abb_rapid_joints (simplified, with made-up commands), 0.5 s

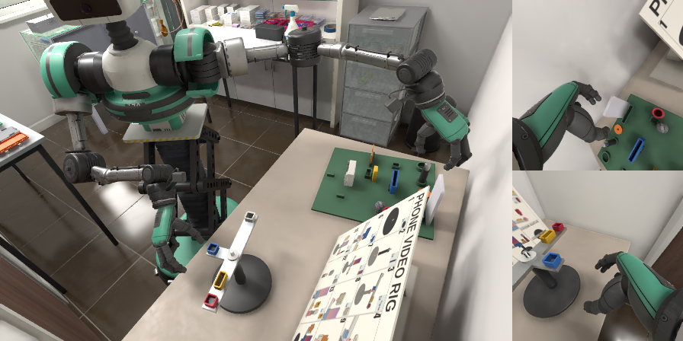R joints 46 -2 -68 90 -4 -77 106, 486 197 83, 21 54 -82, 93 -36 0, 72, tips 15 3 124, 24 90 126, 6 91 125, -10 40 66, -21 39 60. L joints 93 103 -82 65 78 -62 5, 305 805 220, -14 5 -99, -73 -68 6, 57, tips 15 -11 124, 24 -83 125, 6 -83 125, -10 -40 67, -22 -39 60. Torso joints 268. Base. Camera 869 475 721, -72 -14 -68, -7 99 -12
T_ROB_R: MoveAbsJ [45.6,-1.6,-67.8,89.7,-3.5,-76.8,106.1], v10, fine, tool0;
T_ROB_R: g_MoveTo 72.0;
T_ROB_R: Set_thumb [14.6,3.5,124.3];
T_ROB_R: Set_index [23.6,90.3,125.5];
T_ROB_R: Set_middle [5.9,90.6,125.2];
T_ROB_R: Set_ring [-9.8,40.1,66.1];
T_ROB_R: Set_little [-21.4,39.3,59.6];
T_ROB_L: MoveAbsJ [93.4,102.7,-82.4,65.4,78.0,-62.4,4.7], v10, fine, tool0;
T_ROB_L: g_MoveTo 57.1;
T_ROB_L: Set_thumb [14.8,-10.9,124.3];
T_ROB_L: Set_index [23.7,-82.6,125.5];
T_ROB_L: Set_middle [6.3,-83.3,125.4];
T_ROB_L: Set_ring [-10.0,-40.1,66.6];
T_ROB_L: Set_little [-21.6,-39.0,60.0];
Set_torso [268.1];
Set_base [0.0,0.0,0.0];

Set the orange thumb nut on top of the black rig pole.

T_ROB_R: g_MoveTo 72.2;
T_ROB_R: Set_thumb [14.3,3.7,124.5];
T_ROB_R: Set_index [23.6,90.5,125.5];
T_ROB_R: Set_middle [5.8,90.8,125.2];
T_ROB_R: Set_ring [-9.5,40.2,65.7];
T_ROB_R: Set_little [-20.7,39.3,58.8];
T_ROB_L: MoveAbsJ [90.3,98.8,-102.9,46.5,105.6,-41.9,-8.9], v300, fine, tool0;
T_ROB_L: g_MoveTo 57.5;
T_ROB_L: Set_thumb [14.9,-10.4,124.4];
T_ROB_L: Set_index [23.7,-82.7,125.6];
T_ROB_L: Set_middle [6.3,-83.4,125.4];
T_ROB_L: Set_ring [-10.0,-40.1,66.7];
T_ROB_L: Set_little [-21.0,-39.0,59.8];
Set_base [0.1,0.0,0.0];
